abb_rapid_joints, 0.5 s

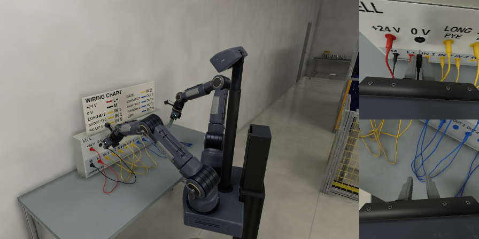R joints 89 1 60 107 -3 47 -43, 406 -407 254, 37 8 -93, 20 -98 -1, 26. L joints -28 64 -5 58 -37 24 29, 722 -91 191, 67 -24 -71, -35 -94 -1, 11. Torso joints 531. Base. Camera -49 1029 890, 24 -90 -37, -96 -27 2
T_ROB_R: MoveAbsJ [88.8,0.7,60.0,106.9,-3.5,46.8,-42.6], vmax, fine, tool0;
T_ROB_R: g_MoveTo 26.2;
T_ROB_L: MoveAbsJ [-28.2,63.9,-5.1,58.4,-36.6,24.3,28.6], vmax, fine, tool0;
T_ROB_L: g_MoveTo 11.2;
Set_torso [530.7];
Set_base [0.0,0.0,0.0];

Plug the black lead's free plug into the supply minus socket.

T_ROB_R: MoveAbsJ [88.9,0.6,60.0,106.9,-3.4,46.8,-42.6], vmax, fine, tool0;
T_ROB_L: MoveAbsJ [-26.2,68.2,-1.7,48.9,-35.3,29.0,24.0], vmax, fine, tool0;
T_ROB_L: g_MoveTo 0.0;
Set_base [0.2,0.0,0.0];
